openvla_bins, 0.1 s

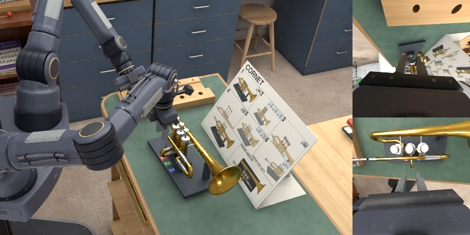R -44 45 1401, -2 70 71, 51 62 -60, 25. L -114 -52 1603, 47 88 5, 86 -47 19, 26. Base. Camera 1130, 7 -75 -65

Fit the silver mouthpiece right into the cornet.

128 128 128 128 128 128 59 128 128 127 128 128 128 37 128 128 128
